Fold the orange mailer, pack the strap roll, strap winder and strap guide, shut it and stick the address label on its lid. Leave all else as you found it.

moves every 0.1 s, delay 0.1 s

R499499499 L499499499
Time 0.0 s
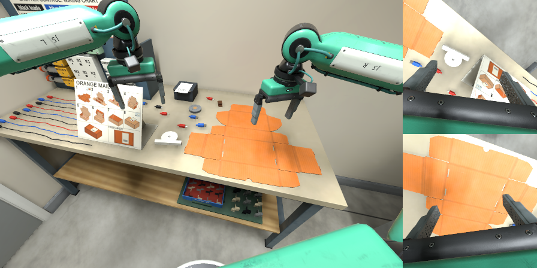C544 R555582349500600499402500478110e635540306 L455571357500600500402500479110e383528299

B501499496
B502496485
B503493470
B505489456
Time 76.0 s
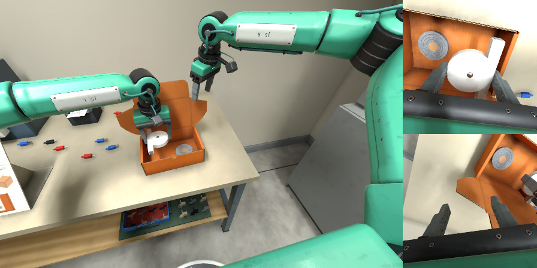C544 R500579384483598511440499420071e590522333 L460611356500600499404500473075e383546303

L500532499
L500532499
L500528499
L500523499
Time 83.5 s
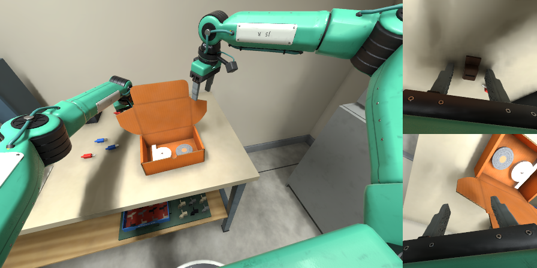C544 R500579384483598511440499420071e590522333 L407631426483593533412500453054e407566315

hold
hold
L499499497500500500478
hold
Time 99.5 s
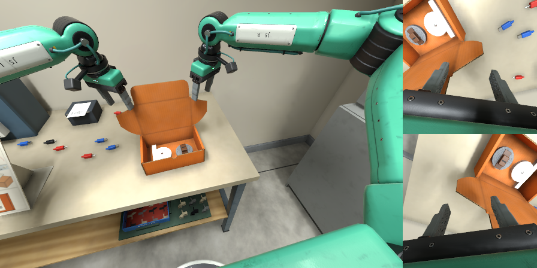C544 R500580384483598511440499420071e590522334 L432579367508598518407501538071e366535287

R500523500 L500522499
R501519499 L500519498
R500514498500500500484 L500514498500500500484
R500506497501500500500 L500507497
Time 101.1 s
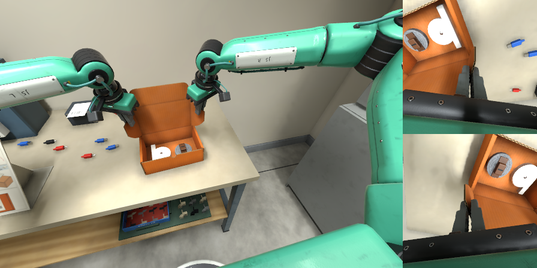C544 R497592374485597520427502432005e592523333 L439591359503597525402498520003e365536286

R493500493501524502500e484488500 L510500498502476498500
R492499494500527502500e481487500 L510499499501473498500
R492499495501527502495e481490501 L510499500502473499500
R497502493507517504500e492492498 L508502496508484501500
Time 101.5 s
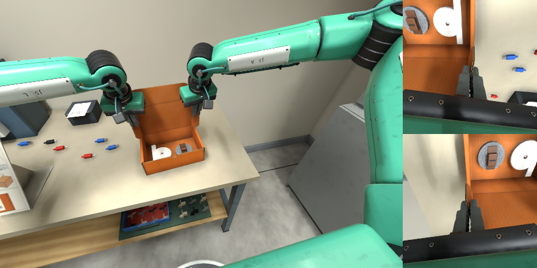C544 R494593372492596526405501469004e584516333 L444591358493596526403499477003e372532291

R502505489514506505500 L505505490514495503500
R504506487516501505500 L504507486517499504500
R504508488516500504500 L503508487517500505500
R504510489517500504500 L503510489516500505500
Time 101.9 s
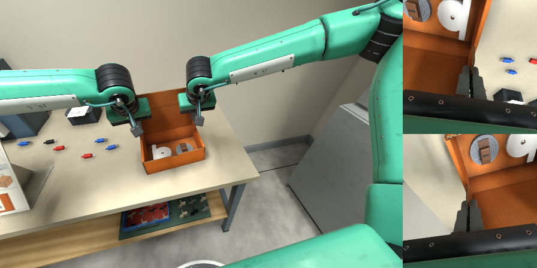C544 R494595368489590542402498478002e586514331 L446593355487590542405501468003e370531290

R503510490517500504500 L503510490516500505500e503501503
R503510491516500504500 L503510490516500505500
R503511491516500504500 L503511490516500505500
R502512492516501504500e489515511 L502512491516500505500
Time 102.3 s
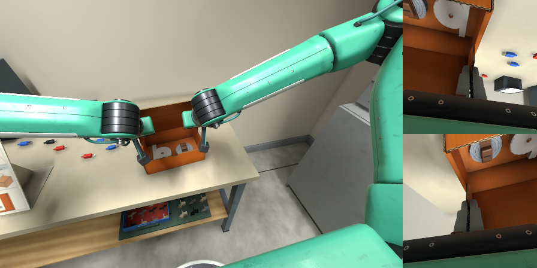C544 R495599364483575564403497477002e587516332 L447598351481575563405502469003e371532291

R501511493515501504500e486514511 L502511493516500504527
R501506495510500502500 L502507495510500502500
R500501498
L500499499
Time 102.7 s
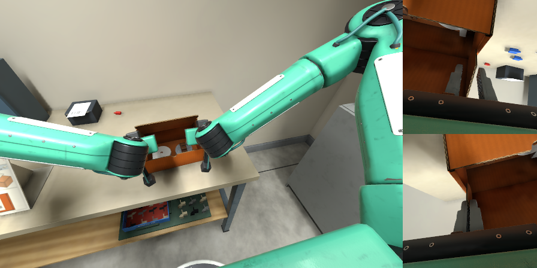C544 R496604361479559578403497477002e583521335 L448603348478559578405504470030e374536295

L500498497
L503491488
L507482478
L509477472
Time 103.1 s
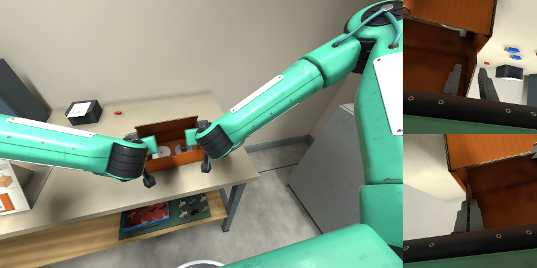C544 R496604361479559578403497476002e583521335 L449600345478559578405504470030e375534294

L506478472499498499494
L491485482495492492500
L475492494490486485493
L467496500488484482500e463508466
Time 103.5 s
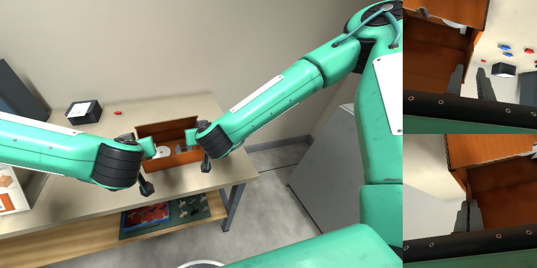C544 R495604361479559578403497477002e582521336 L448593336477562575407507465024e372531292

L467496500488484481495e465508464
L469496502488483481500
L472498505488482482496
L477504512489480484500
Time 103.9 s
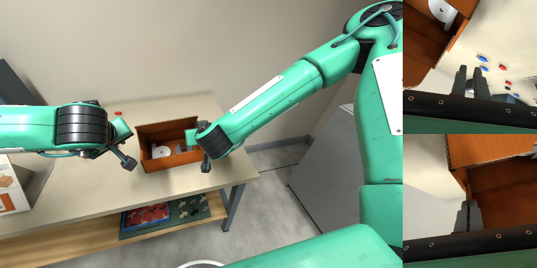C544 R496604361479559578403497477002e583521336 L435591337481581555423523440013e358535277

L482509520489479486500
R501499500500500501500 L487513528489478488500
L491517533490477490500
L493519536490476491500
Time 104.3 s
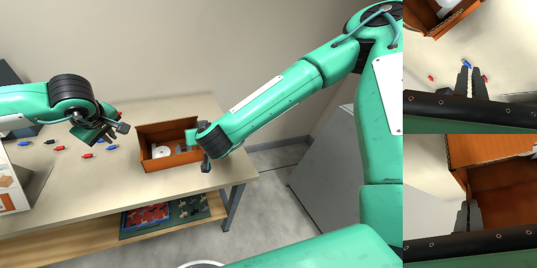C544 R496604361479559578403497477002e583521336 L426595346486593534452524415008e356540276

R500499499 L494518536490476492492e519510527
L495518536490476491500e521510527
L499518537490476491500
L510519537492478492500
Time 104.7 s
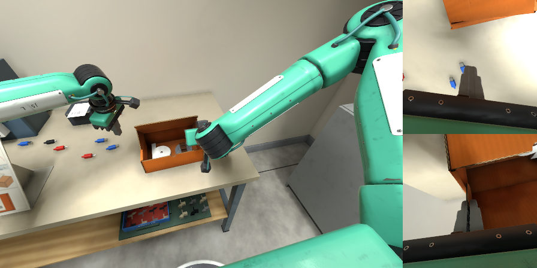C544 R496604361479559578403497477002e583521336 L423604362491599513490512401000e364545287

L524519535493480493500
L540517527496486496500
L552513519499492499500
L557510514500495500500
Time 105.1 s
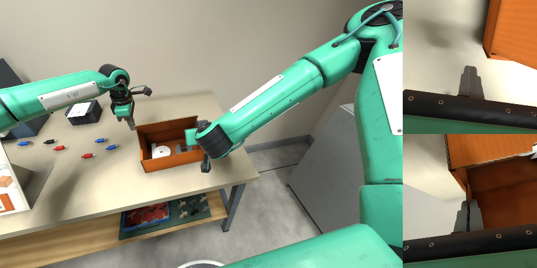C544 R496604361480559578403497477002e583521335 L433612377500600500520500402000e379551301

L555510511501496500500
L542507508501497500500
L526504505
L511501501
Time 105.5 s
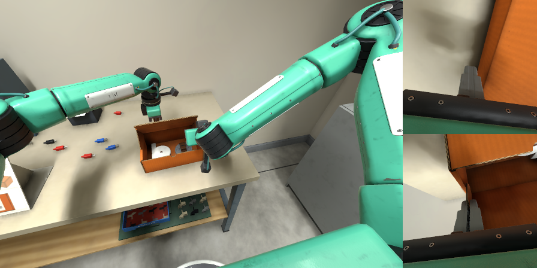C544 R495604361479559578403497477002e583521335 L457617382500600499527499404000e397554312

L503500499
hold
R500499499
hold
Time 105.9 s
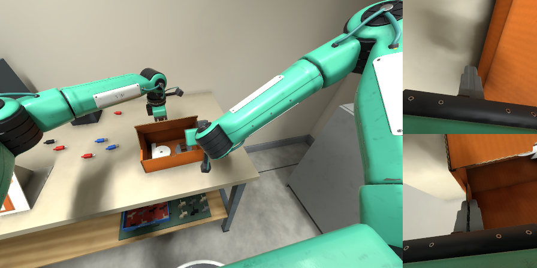C544 R496604361479559578403497477002e583521335 L459617382500600500527500404000e398554312

L501503495
L502508491
L502510492
R500499499501500501528 L501508495
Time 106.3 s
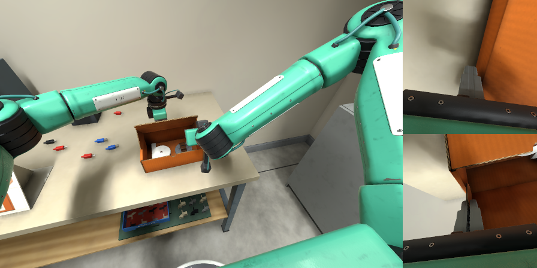C544 R496604361479559578403497477002e583521335 L460621380500600500527500404000e397556312

L500504497
R500499499500500500500 L500501497
hold
R500498497
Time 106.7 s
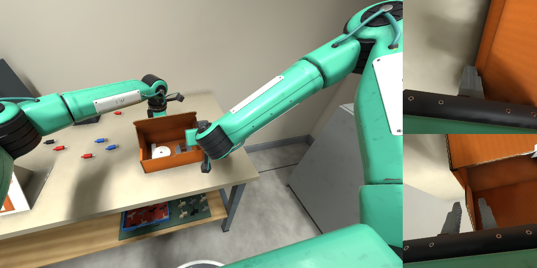C544 R496604361479559578403497477030e583521335 L459622379500600499527499404000e396556311

R503491488
R506482477 L500502498
R507478471 L501502497
R508478469498500499508 L501503496
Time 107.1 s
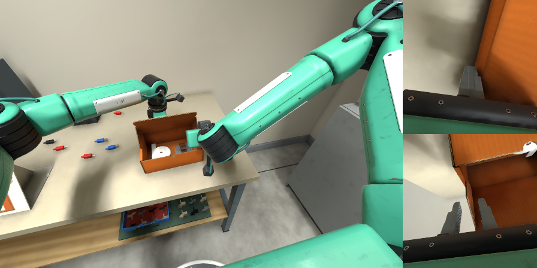C544 R498598352479559578403497476030e585517333 L460622379500600499527499404000e396557311

R511480470489500496500 L501504497
R513482471479499492508e526474476 L500506497
R512483470473498491500e526477474 L500507497
R508484470472498491504e520485481 L500508498e501501500
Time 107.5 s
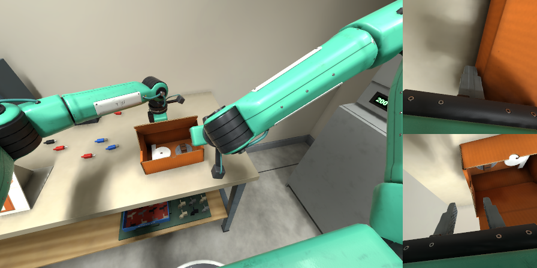C544 R502591341484576563403499476046e591509326 L460624378500600499527499404000e396557311

R496486474472498492500e503492493 L500508499e501501501
R484489478472499492500 L499507499
R471492482472499492500 L499507499
R463494484472499492500 L499507499
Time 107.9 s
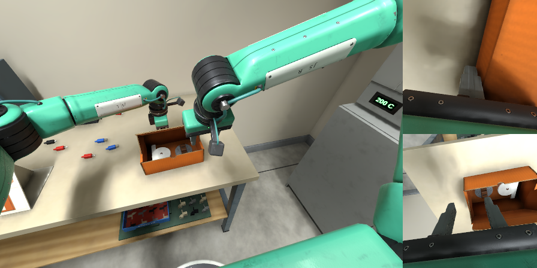C544 R499585331493596526404500474050e592504322 L460626378500600499527499404000e396558312

R460494486472500492500
R462494488473500492500e452516521
R472495494476500493500e462518517
R482496501480500494500e472520515
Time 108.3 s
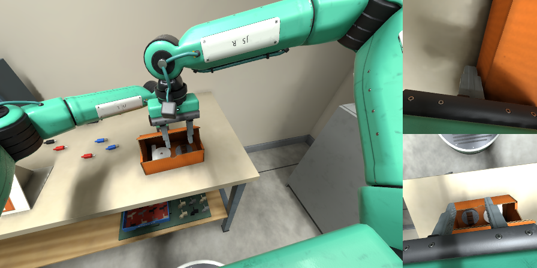C544 R483583326505599485404500473050e573509331 L460627378500600498527498404000e396558311

R491497505485500496500
R496499506490500498500
R499499504495500499500
hold
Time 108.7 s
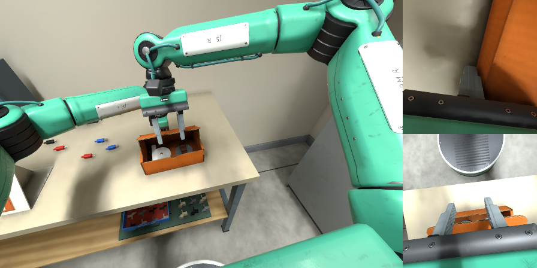C544 R479582328510593464404500473050e565516336 L460627378500600499527499404000e396558311

hold
hold
hold
R496500505498500499500
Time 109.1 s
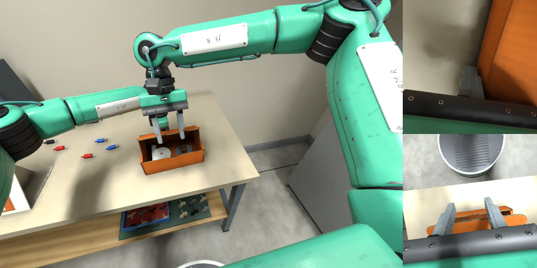C544 R479582328510593464404500473050e564517337 L460627378500600499527499404000e396558311

R493502510496501499500
R495507508497501499500
R499512502498500499500
R501516495501500500500
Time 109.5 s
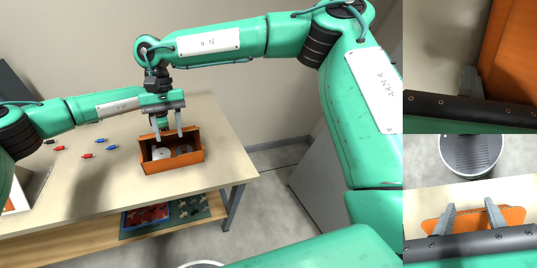C544 R477585331511591459404500473050e561521339 L460627378500600499527499404000e396558311

R502520494504500501500e501503501
R502524496506500502500e501501500
R501526499507500502500
R499528504507500502500
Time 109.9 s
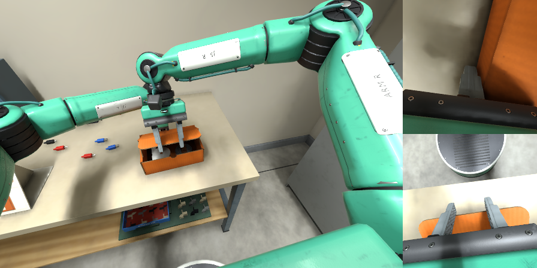C544 R478594329510593466404500473050e562521339 L460627379500600500527500404000e396558312

R498528507507500502500
R497525510508500503500
R496521512508500503500
R496517513507500502500 L501502498
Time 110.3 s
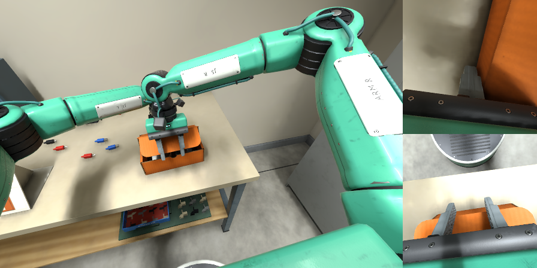C544 R477604331507596474404500473050e562524340 L460627378500600499527499404000e396558312

R496514514506500502500e494503501 L501503498
R496511514505500502500 L501504498
R497507513505500501500 L501505498
R497505511506500501500 L501506498
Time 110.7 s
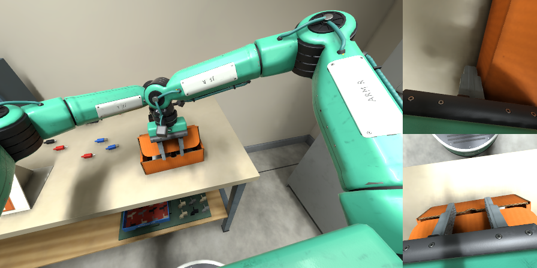C544 R475610337505598481404500473050e560525341 L460627378500600499527498404000e396558312

R497504510505500502500 L501507498502500501500
R498502507503500501500 L500507499504500501500
L500506500505500502500
L499506501507500503500
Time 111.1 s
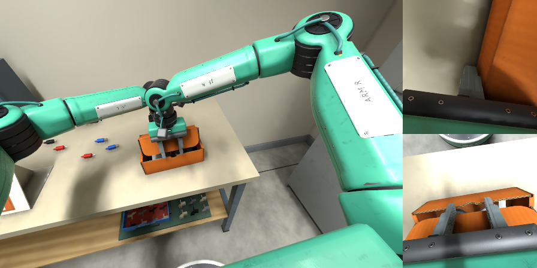C544 R474612340504599486404500473050e559526341 L460627378500600500527500404000e396558312

R500498501501500501500 L499505503508500503500
L499505503509500503500
L499502503509500503500
R500498499 L499502503509500503500
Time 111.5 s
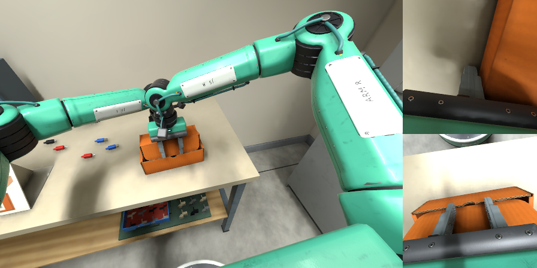C544 R474612340504599486404500473050e559526341 L460628380497599510527510404000e394557311

R501497497 L499502503509500503500
R502495495 L499503502507500502500
R503493492501500500506
R503483491506500502500 L499502500
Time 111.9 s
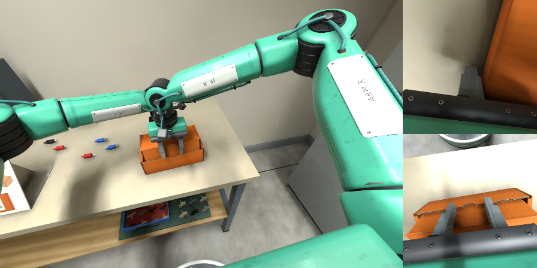C544 R475610338504599487404500473051e560525341 L459627381495598518526519405000e393556310

R501473494511500503507e506474489
R498473503513500503500e504474488
R495480515512500503507e501483492 L498501501
R492492527508500502500e497498499 L493493508502500501500
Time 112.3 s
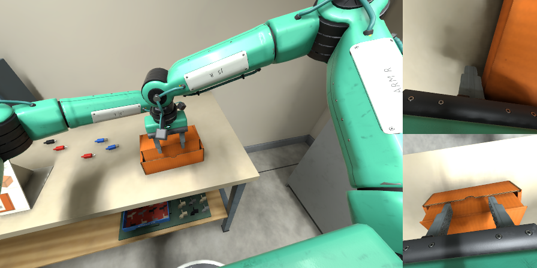C544 R474600340499600505404500473070e562514336 L459627381495598518526519405000e393556310

R491502533504500501500e493508504 L485481515502500501510
R494510520e494510505 L477466516503499502506
R499513501e497507504 L471456512504499504500
R502514493 L466454508505499505500
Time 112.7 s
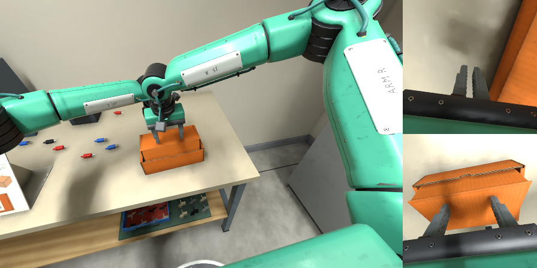C544 R472603348498600508404500473070e561516336 L452617387492597521527522406010e392552309

R502514493 L460458505506498506500
R502516495 L452470505507498508500
R501517497 L446480505508498509516
R501515498 L443486506508498509500
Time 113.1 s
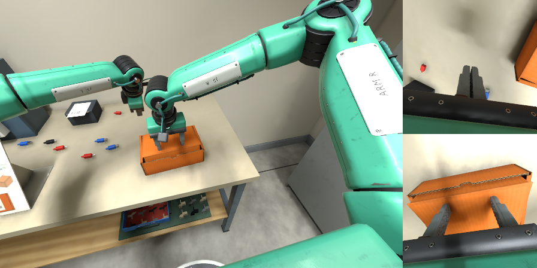C544 R473609347498600508404500473070e560518338 L432602390482594530526534410002e384542303

R500511498 L442488506508497509516
R501508499 L443488505509497509500e480495483
R501505499 L443488505509498509506e481494482
L443487505509498509500
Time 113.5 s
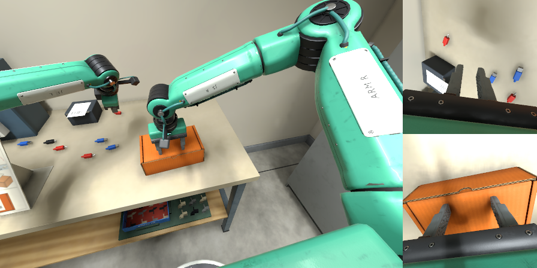C544 R473614346498600508404500473070e559521339 L407596394469585541524549416029e373539295

R501499499 L443488505508498510505
R501487500 L443487505508497510500
R503474503499500500491 L444489505510497509510
R512470514496500499500e515494497 L447499504513498510500
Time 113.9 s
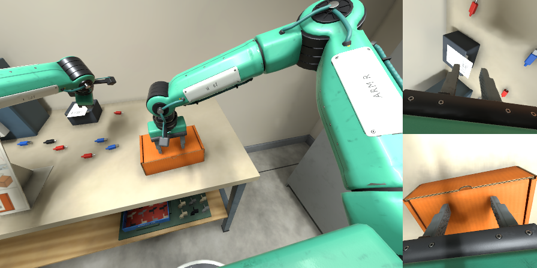C544 R473609347498600508404500473064e561519338 L378591397454572552518565426045e363539284

R522473527493500498486e520499499 L454512503516498510508
R527479535490500497500 L472524502516498508500
R528484537489500497493 L490530501515500505503
R526488533490500497500 L499527500512501503500
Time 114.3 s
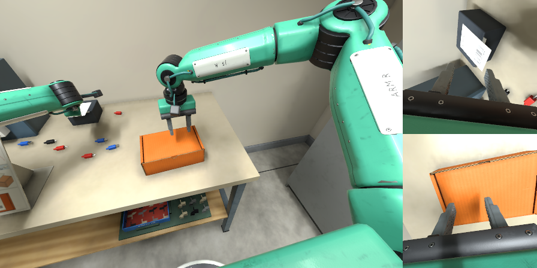C544 R482600359501600496404500473044e568520338 L364599399446555564512580441056e358545280

R522489527492500497497 L500519498509500502500
R517492520495500498500 L500508498505500501500
R512494514497500499500 L501502499
R507497507498500499500
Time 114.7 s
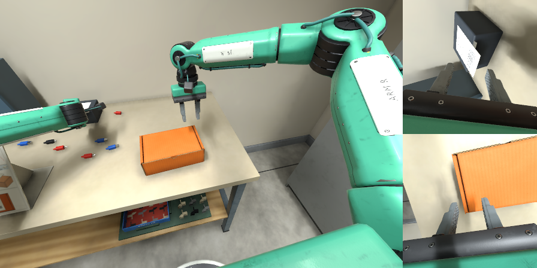C544 R491596370504599485404500473040e572524339 L364606398446546570510586451056e356552279

hold
hold
hold
hold
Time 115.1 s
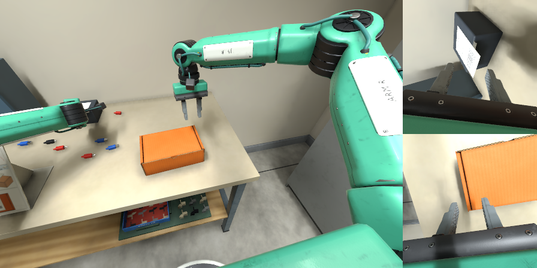C544 R492596371505598483404500473040e572525340 L364606399446546570510586451056e356552279

R501499499
hold
R502498499
hold
R501499499
hold
L500499500
L495502505500499500500
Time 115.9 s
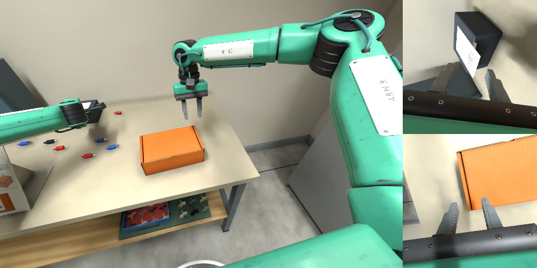C544 R492596371505598483404500473040e572525339 L364606399446546570510586451056e356552279

L491506510
L489508512e508504511
L489507512
L493504509
